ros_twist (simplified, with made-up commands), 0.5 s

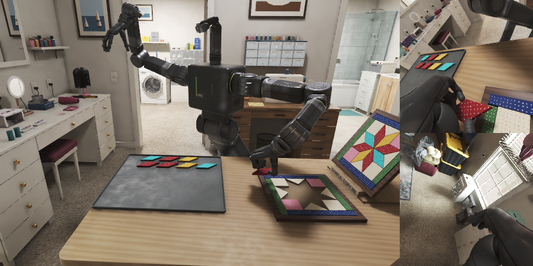R 342 -393 475, 0 0 -100, 100 0 0, 96, tips 15 -12 123, 21 106 124, 4 106 125, -13 107 122, -28 104 102. L 298 485 56, -6 -1 -100, 7 100 -1, 21, tips 16 -22 107, 17 -71 108, 6 -44 64, -10 -42 57, -22 -41 52. Base. Camera 1059 851 514, -69 -63 -35, -67 74 1

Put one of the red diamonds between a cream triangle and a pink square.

right_twist: {linear: {x: 0.000, y: 0.002, z: 0.000}, angular: {x: 0.00, y: 0.00, z: 0.00}}
right_gripper: {position: 0.096}
right_thumb: {thumb_x: 0.000, thumb_y: 0.000, thumb_z: 0.000}
right_index: {index_x: 0.000, index_y: 0.000, index_z: 0.000}
right_middle: {middle_x: 0.000, middle_y: 0.000, middle_z: 0.000}
right_ring: {ring_x: 0.000, ring_y: 0.000, ring_z: 0.000}
right_little: {little_x: 0.000, little_y: 0.000, little_z: 0.000}
left_twist: {linear: {x: 0.003, y: 0.202, z: -0.033}, angular: {x: 0.01, y: 0.05, z: 0.02}}
left_gripper: {position: 0.006}
left_thumb: {thumb_x: 0.000, thumb_y: 0.000, thumb_z: 0.000}
left_index: {index_x: 0.000, index_y: 0.000, index_z: 0.000}
left_middle: {middle_x: 0.000, middle_y: 0.000, middle_z: 0.000}
left_ring: {ring_x: 0.000, ring_y: 0.000, ring_z: 0.000}
left_little: {little_x: 0.000, little_y: 0.000, little_z: 0.000}
cmd_vel: {linear: {x: 0.000, y: 0.000}, angular: {z: 0.000}}
